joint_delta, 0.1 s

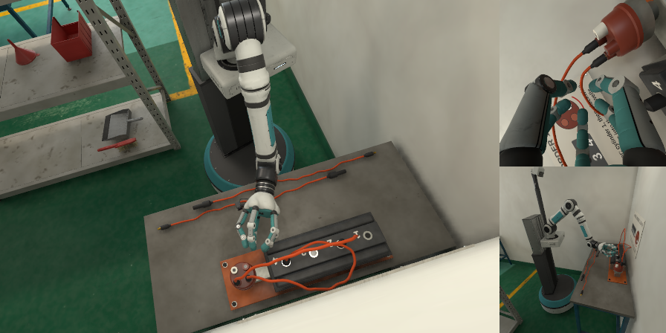R joints 17 44 114 -154 67 79, 693 -300 1024, 75 -65 -5, 65 76 -3, 40, tips 0 -28 147, 27 -9 147, 16 22 147, -16 22 147, -27 -8 147. Torso joints 704. Base. Camera 853 -335 1828, -42 16 -89, 52 85 -9

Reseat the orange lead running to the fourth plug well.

R519539438506502499501t500500500i500500500m500500500r500500500l500500500 B500500500
